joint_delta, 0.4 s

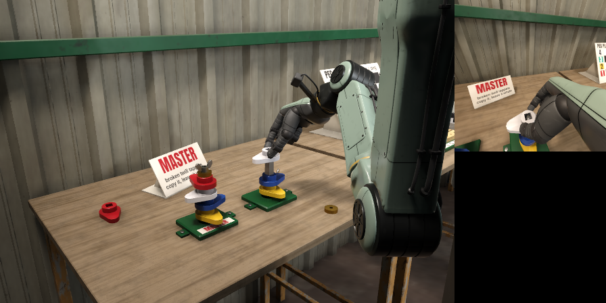R joints 31 -5 128 32 -84 10, 517 -75 143, 23 50 -83, 93 -38 3, 18, tips 20 31 149, 20 81 150, 8 54 76, -13 52 67. Torso joints 680. Base. Camera -238 414 427, 86 -42 -31, -44 -90 -3

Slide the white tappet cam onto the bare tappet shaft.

R500484475503535478485t501519495i503481495r500500500 B500500500
